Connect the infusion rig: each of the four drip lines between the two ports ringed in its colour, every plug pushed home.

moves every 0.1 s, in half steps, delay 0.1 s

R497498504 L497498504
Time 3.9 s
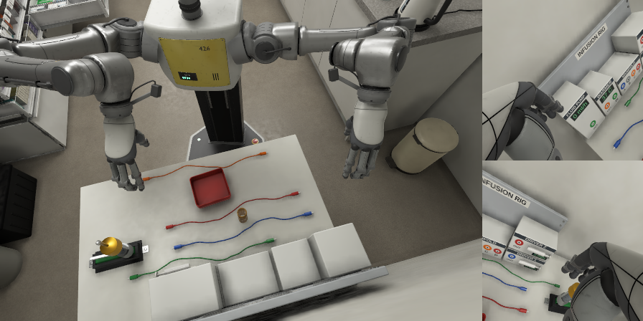C564 R431648321500600500494500400104t509490633i525612635m507613635r489613631e349605369 L562650328500600500506500600104t509510633i525388635m506387635r489387631e607639420

B500499505
B500496519
B499492537
B499489553
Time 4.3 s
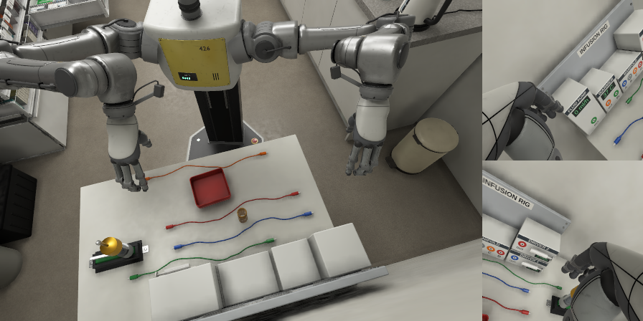C564 R435648320500600500497500400104t509490633i525612635m507613635r489613631e350605367 L565650331500600500503500600104t509510633i525388635m506387635r489387631e607639423

B499487563
B500486568
B500486566
B500488558
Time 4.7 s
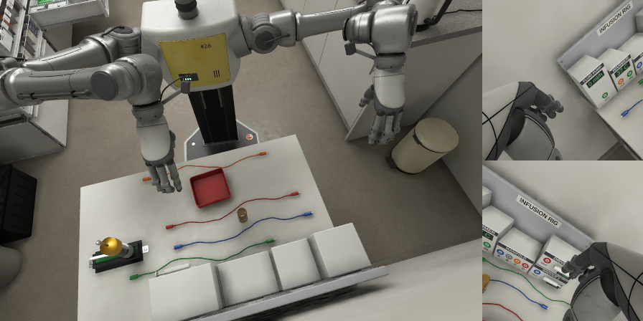C564 R457648319500600500517500401104t509490633i525612635m507613635r489613631e366605347 L582650357500600500483500599104t509510633i525388635m506387635r489387631e605639457

B499491544
B499495527
hold
R497498501
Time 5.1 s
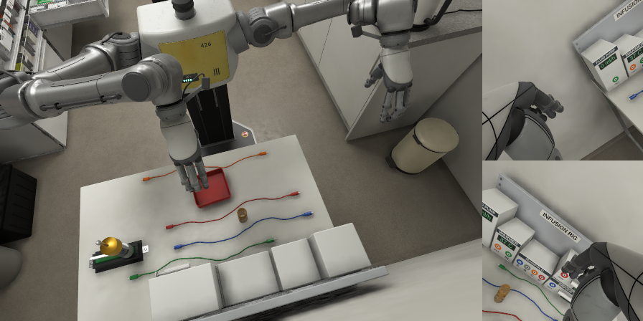C564 R467648320500600500526500403104t509490633i525612635m507613635r489613631e373605340 L588650369500600500474500597104t509510633i525388635m506387635r489387631e602639470

L497498501
hold
hold
hold
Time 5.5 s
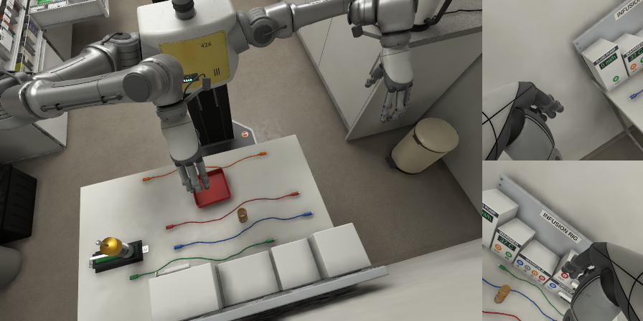C564 R467648320500600500526500403104t509490633i525612635m507613635r489613631e373605340 L588650368500600500474500597104t509510633i525388635m506387635r489387631e602639470

hold
hold
hold
R497494501 L496492503
R496482503e503486499 L496482503e500480500
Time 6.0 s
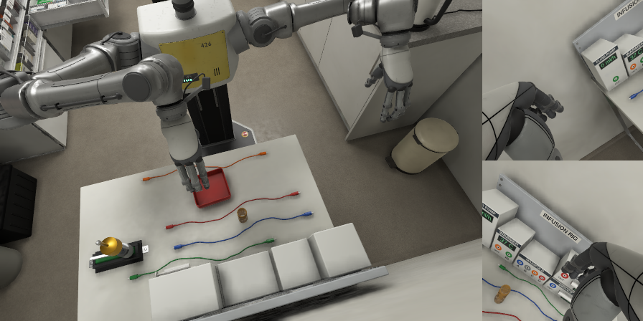C564 R467648320500600500526500403104t509490633i525612635m507613635r489613631e373605340 L588650368500600500474500597104t509510633i525388635m506387635r489387631e602639470

R496468503e501470498 L496468503e500466500
R496456503e501458498 L496456503e500454500
R496450503e503456499 L498448504e498446499
R496444503e504454500 L498442504e497440501
